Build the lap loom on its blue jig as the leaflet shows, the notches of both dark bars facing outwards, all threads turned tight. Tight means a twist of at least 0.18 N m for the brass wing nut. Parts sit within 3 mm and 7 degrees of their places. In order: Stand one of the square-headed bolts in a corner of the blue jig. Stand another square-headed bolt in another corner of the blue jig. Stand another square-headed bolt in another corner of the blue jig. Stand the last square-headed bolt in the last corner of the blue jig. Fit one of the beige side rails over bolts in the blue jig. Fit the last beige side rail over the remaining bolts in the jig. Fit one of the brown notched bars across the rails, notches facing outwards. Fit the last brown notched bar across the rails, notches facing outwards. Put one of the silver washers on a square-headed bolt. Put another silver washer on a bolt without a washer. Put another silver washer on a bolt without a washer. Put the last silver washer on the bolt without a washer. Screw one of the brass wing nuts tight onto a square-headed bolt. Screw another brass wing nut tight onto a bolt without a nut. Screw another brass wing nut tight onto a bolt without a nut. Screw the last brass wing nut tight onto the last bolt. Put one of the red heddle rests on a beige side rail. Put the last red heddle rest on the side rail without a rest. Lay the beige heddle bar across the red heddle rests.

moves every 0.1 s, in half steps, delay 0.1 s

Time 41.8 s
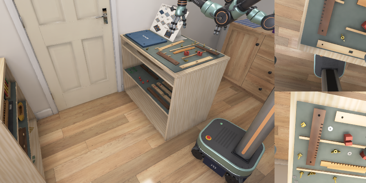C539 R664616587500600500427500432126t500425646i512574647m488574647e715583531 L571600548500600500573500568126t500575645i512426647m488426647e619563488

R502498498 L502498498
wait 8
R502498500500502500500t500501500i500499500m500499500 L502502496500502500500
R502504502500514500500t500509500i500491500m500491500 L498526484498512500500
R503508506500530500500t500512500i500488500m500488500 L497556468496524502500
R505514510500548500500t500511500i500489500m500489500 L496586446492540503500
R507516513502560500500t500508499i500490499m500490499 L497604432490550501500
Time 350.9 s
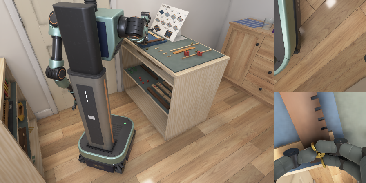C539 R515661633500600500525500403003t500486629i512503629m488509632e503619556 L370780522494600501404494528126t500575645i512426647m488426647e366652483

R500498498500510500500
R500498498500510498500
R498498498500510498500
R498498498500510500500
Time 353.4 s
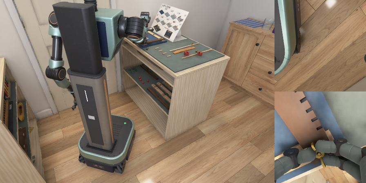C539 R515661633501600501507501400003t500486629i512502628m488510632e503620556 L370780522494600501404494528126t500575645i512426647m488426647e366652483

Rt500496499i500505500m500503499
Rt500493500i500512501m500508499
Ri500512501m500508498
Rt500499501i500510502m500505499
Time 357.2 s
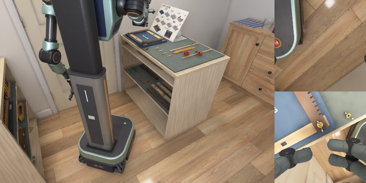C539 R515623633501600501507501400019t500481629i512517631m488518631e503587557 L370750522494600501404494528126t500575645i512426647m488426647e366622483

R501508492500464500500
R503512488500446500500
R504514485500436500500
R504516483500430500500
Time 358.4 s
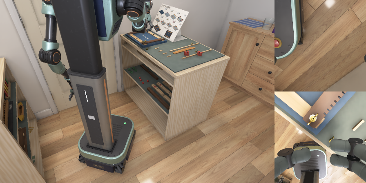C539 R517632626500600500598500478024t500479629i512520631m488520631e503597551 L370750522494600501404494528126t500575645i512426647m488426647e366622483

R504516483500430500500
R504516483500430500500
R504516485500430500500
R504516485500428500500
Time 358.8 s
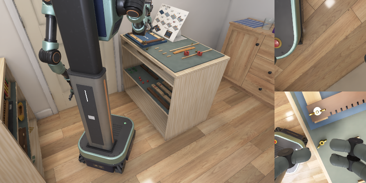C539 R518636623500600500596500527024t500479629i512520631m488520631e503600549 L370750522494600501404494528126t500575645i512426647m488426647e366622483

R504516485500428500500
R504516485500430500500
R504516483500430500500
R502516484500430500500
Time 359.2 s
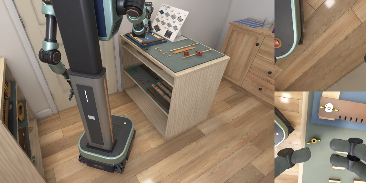C539 R519640621500600500571500570024t500479629i512520631m488520631e503603546 L370750522494600501404494528126t500575645i512426647m488426647e366622483

R502516486500428500500
R504516485500430500500
R504516485500430500500
R504516483500430500500
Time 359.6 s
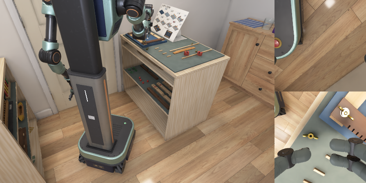C539 R520644618500600500529500596024t500479629i512520631m488520631e503606543 L370750522494600501404494528126t500575645i512426647m488426647e366622483

R504516483500428500500
R504514485500430500500
R504516483500428500500
R504516483500428500500
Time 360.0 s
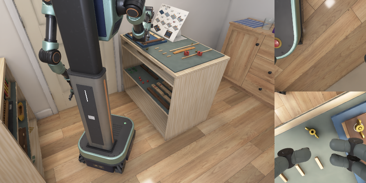C539 R521647615500600500480500598024t500479629i512520631m488520631e504609541 L370750522494600501404494528126t500575645i512426647m488426647e366622483

R504516485500430500500
R502516486500432500500
R502516486500436500500
R503512488500446500500
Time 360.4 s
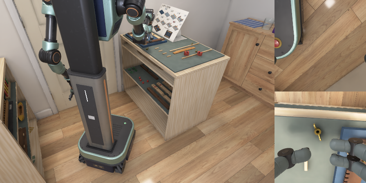C539 R521651612500600500436500577024t500479629i512520631m488520631e504612538 L370750522494600501404494528126t500575645i512426647m488426647e366622483

R503508490500456500500
R501504494500474500500
hold
R500498498500498500500
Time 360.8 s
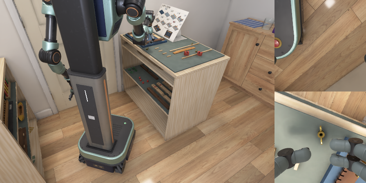C539 R522653611500600500418500557024t500479629i512520631m488520631e504613536 L370750522494600501404494528126t500575645i512426647m488426647e366622483

hold
hold
R500522498500502500500
R500544498
R500562496500504500500
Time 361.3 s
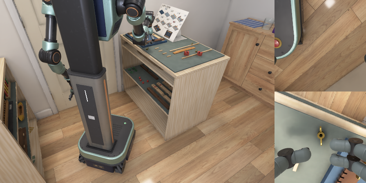C539 R522656611500600499418500557024t500479629i512520631m488520631e504613536 L370750522494600501404494528126t500575645i512426647m488426647e366622483

R500562496
R500554496
R500538498
R500520498
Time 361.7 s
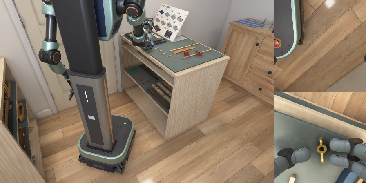C539 R522668611500600499419500559024t500479629i512520631m488520631e504615534 L370750522494600501404494528126t500575645i512426647m488426647e366622483

hold
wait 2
Rt500506500i500495500m500495500
hold
Ri500495500m500495500
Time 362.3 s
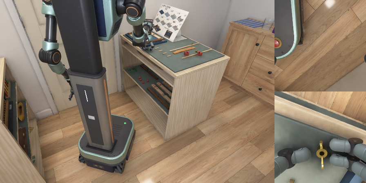C539 R522669610500600500419500559022t500480629i512519631m488519631e504615533 L370750522494600501404494528126t500575645i512426647m488426647e366622483

Rt500503500i500495500m500495500
Ri500495500m500495500
Rt500502500i500495500m500495500
Rt500503500i500495500m500495500
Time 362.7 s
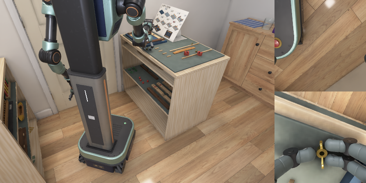C539 R522669610500600500419500559010t500486629i512513631m488513631e504615533 L370750522494600501404494528126t500575645i512426647m488426647e366622483

Rt500504500i500495500m500495500
Rt500499500i500495500m500500499
R500500500t500501499i500499499m500498499
Rt500504497i500498497m500496497
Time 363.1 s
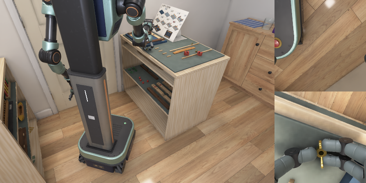C539 R522669610500600500419500559006t500487630i512509631m488510632e504615533 L370750522494600501404494528126t500575645i512426647m488426647e366622483

Rt500507496i500497497m500494497
R502496498t500504497i500498498m500496498
R500492498t500504498i500497499
R500488498
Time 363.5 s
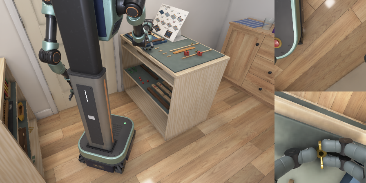C539 R522669611500600500419500559004t500487629i512509630m488509630e504615533 L370750522494600501404494528126t500575645i512426647m488426647e366622483

R498484498m500496498
R500478498
R500474498t500505498i500496498m500495498
R500478498
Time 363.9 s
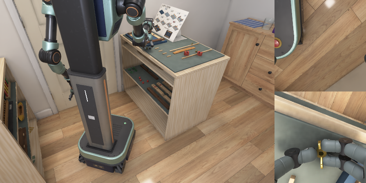C539 R522667611500600500419500559005t500487629i512509630m488509631e504615533 L370750522494600501404494528126t500575645i512426647m488426647e366622483

hold
R500496498
hold
hold
R500472498t500506497i500496498
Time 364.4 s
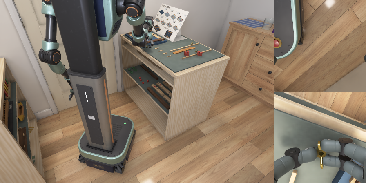C539 R522664611500600500419500559004t500488629i512508630m488509631e504615534 L370750522494600501404494528126t500575645i512426647m488426647e366622483

R500448500500496500500m500494497
R504438504502476500500i500495498
R509448505500454500500
R511466507500442500500
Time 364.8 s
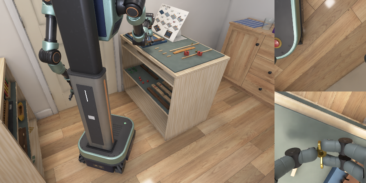C539 R522656611500600500416500554004t500488629i512508630m488509631e504614535 L370750522494600501404494528126t500575645i512426647m488426647e366622483

R511482509500436500500
R511494509500434500500
R513496509500434500500
R513498509500434500500
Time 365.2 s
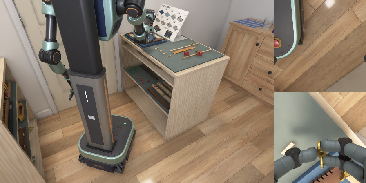C539 R524652613500600500401500513004t500488629i512508631m488509631e506611538 L370750522494600501404494528126t500575645i512426647m488426647e366622483

R511498507502434500500
R511498507502432500500
R511498507500436500500
R511498509500438500500
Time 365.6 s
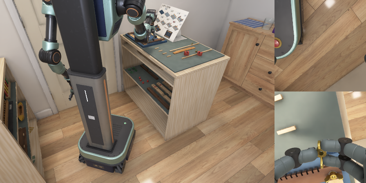C539 R527652615500600500406500467004t500488629i512508631m488509631e508610539 L370750522494600501404494528126t500575645i512426647m488426647e366622483

R511498509500440500500
R509498507502448500500
R506498503502460500500
R502498502500478500500
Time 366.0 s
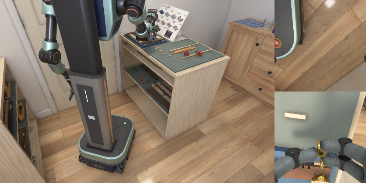C539 R529652617500600500427500431004t500488629i512508631m488509631e510608541 L370750522494600501404494528126t500575645i512426647m488426647e366622483

R500496500500492500500
hold
hold
R500500496500500500500
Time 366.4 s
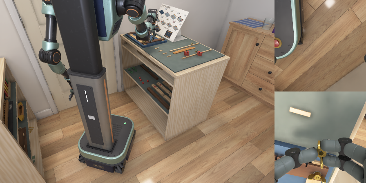C539 R529652617500600500435500424004t500488629i512508631m488509631e510607541 L370750522494600501404494528126t500575645i512426647m488426647e366622483

hold
R500498498 B503501502
B511505507
B523511515
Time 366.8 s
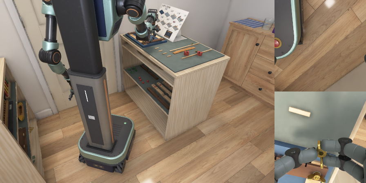C539 R529652618500600501435500424004t500488629i512508631m488509631e510607541 L369750522494600501404494528126t500575645i512426647m488426647e366622483

B536517523
L498502504 B546522530
B554526536
B558529538
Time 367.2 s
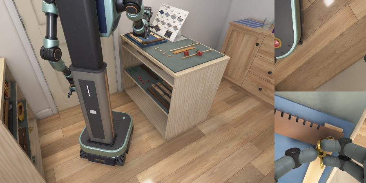C539 R516652641499600501440500420004t500488629i512508631m488509631e504607560 L364750534494600501402494521126t500575645i512426647m488426647e364622493

B559529539
B560530540
B555527537
B548524532
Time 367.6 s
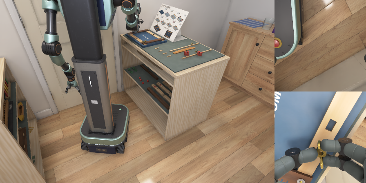C539 R492652676500600500450500414004t500488629i512508631m488509631e489607594 L352750553494600500401494510126t500575645i512426647m488426647e357622512

B540519527
B529514520
B517507511
hold
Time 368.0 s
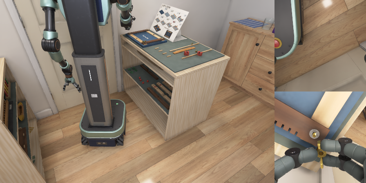C539 R474652696500600500456500410004t500488629i512508631m488509631e476608616 L344750563494600499400494503126t500575645i512426647m488426647e351622524

hold
hold
hold
hold
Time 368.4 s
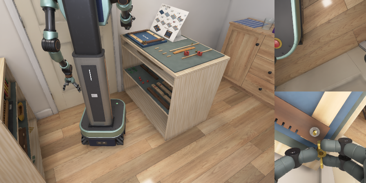C539 R475651696499600500456500410004t500488629i512508631m488509631e475608618 L345749563494600500400494503126t500575645i512426647m488426647e351622525

hold
hold
hold
hold
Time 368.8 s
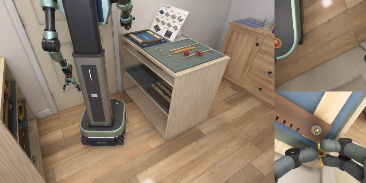C539 R474652697500600500456500410004t500488629i512508631m488509631e475607618 L344750564494600500400494503126t500575645i512426647m488426647e351622525

hold
R512510499504500498500
R524522497508500497500
R528528495510500497500
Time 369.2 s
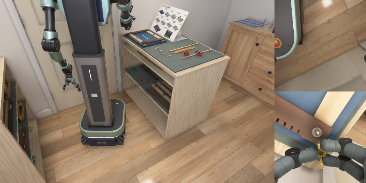C539 R476653696501600502456502410004t500488629i512508631m488509631e475608617 L344750564494600500400494503126t500575645i512426647m488426647e351622525

R522524496508500497500
R512514497
R504504498502500500500
hold
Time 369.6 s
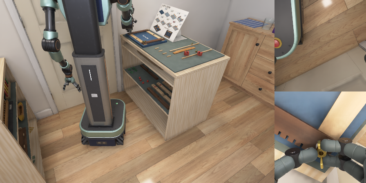C539 R480658696502600506456506410004t500488629i512508631m488509631e478611614 L344750564494600500400494503126t500575645i512426647m488426647e351622525

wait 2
R498498500
R496500500
R496502500
R498502500
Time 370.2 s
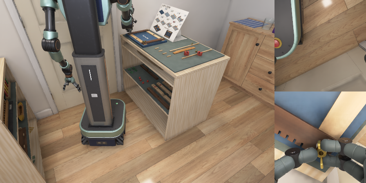C539 R479658696502600506456506410004t500488629i512508631m488509631e477611614 L344750564494600500400494503126t500575645i512426647m488426647e351622525

R498502500
hold
R498502498
R498502498
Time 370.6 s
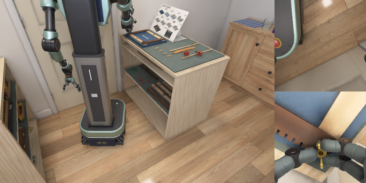C539 R479659697502600506456506410004t500488629i512508631m488509631e477611614 L344750564494600500400494503126t500575645i512426647m488426647e351622525

R498502498
R500502498498500500500
R502502498496500500500
R502502500494500503500
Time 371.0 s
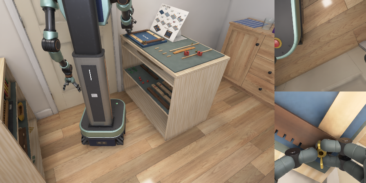C539 R478660697502600506456506410004t500488629i512508631m488509631e477611614 L344750564494600500400494503126t500575645i512426647m488426647e351622525

R502504498492500503500
R502502498492500503500
R500500498
Rt500505498i500495497m500493496
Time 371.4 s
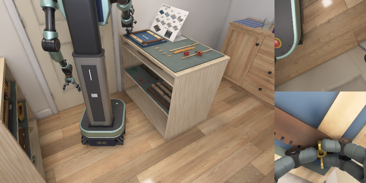C539 R479660697500600501456501410004t500488629i512508631m488509631e478608617 L344750564494600500400494503126t500575645i512426647m488426647e351622525

hold
hold
hold
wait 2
R498500500
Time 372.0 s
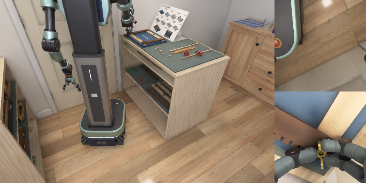C539 R479661697500600500456500410004t500488629i512508630m488509631e478608617 L344750564494600500400494503126t500575645i512426647m488426647e351622525

hold
hold
hold
R500500498500544500500
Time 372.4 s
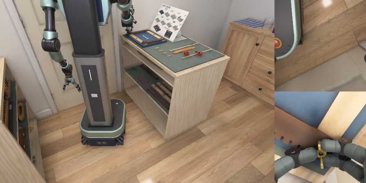C539 R478661697500600500456500410004t500488629i512508630m488509631e478608617 L344750564494600500400494503126t500575645i512426647m488426647e351622525

R502500498500590500500
R502500498500612500500
R502498498500614500500
R502498498500614500500
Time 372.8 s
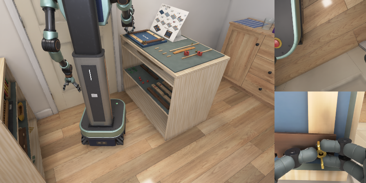C539 R479661697500600500413500450004t500488629i512507630m488509631e478608617 L344750564494600500400494503126t500575645i512426647m488426647e351622525

R502500498500616500500
R500500498500616500500t500504499i500498499m500494497
R500500498500616500500t500504498i500497499
R500500498500614500500t500505497m500493496
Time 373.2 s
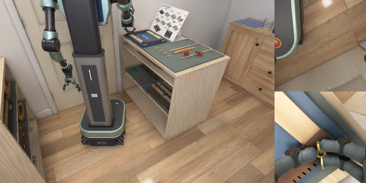C539 R479661696500600500404500530004t500487630i512507630m488509631e478608617 L344750564494600500400494503126t500575645i512426647m488426647e351622525

R500500498500614500500t500506497i500496498
R500500498500614500500
R500500498500616500500i500497498
R500498498500618500500
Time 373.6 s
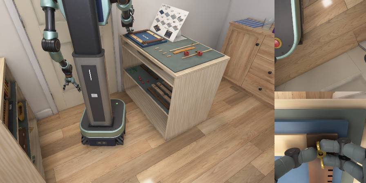C539 R479661696500600500455500589004t500487629i512507630m488509631e477608617 L344750564494600500400494503126t500575645i512426647m488426647e351622525

R500498498500616500500
R500500498502616500500t500505498i500498499m500494496
R500500498502614500500t500504498
R500498498500614500500i500499499
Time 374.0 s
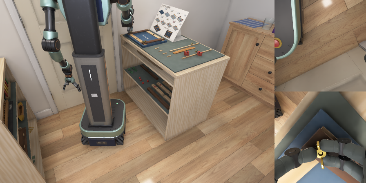C539 R478661696500600500534500594004t500487629i512507630m488509631e477608617 L344750564494600500400494503126t500575645i512426647m488426647e351622525

R500498498500616500500m500494497
R500500498500614500500i500498499
R500500498502616500500
R500498498500618500500
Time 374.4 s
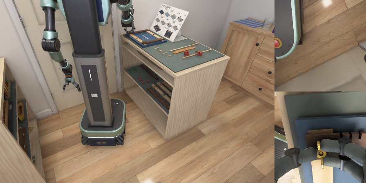C539 R478661696500600500591500541004t500487629i512508630m488509631e477608617 L344750564494600500400494503126t500575645i512426647m488426647e351622525

R500498498500616500500
R500500500500614500500
R500500500500614500500
R500498500500616500500
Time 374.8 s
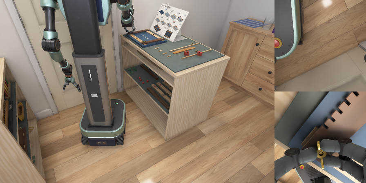C539 R478661696500600500592500462004t500487629i512508630m488510631e477608617 L344750564494600500400494503126t500575645i512426647m488426647e351622525

R500498500500616500500t500505498i500497499m500493496
R500500500500616500500t500504498i500498499m500494496
R500500500500608500500
R498498498500572498500
